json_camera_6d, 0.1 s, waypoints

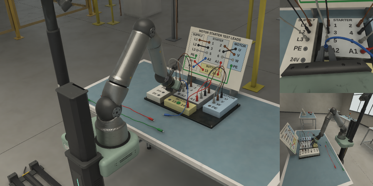R 223 -23 1950, 48 30 83, 80 25 -55, 12. Base. Camera 1888, -7 -87 -49
{"arm": {"position": [0.223, -0.023, 1.950], "rotation": [0.372, -0.920, 0.120, 0.796, 0.250, -0.551], "gripper": 0.012}, "base": [0.000, 0.000, 0.000]}

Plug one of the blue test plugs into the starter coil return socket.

{"arm": {"position": [0.224, -0.005, 1.961], "rotation": [0.378, -0.917, 0.131, 0.796, 0.249, -0.552], "gripper": 0.000}, "base": [0.000, 0.000, 0.000]}
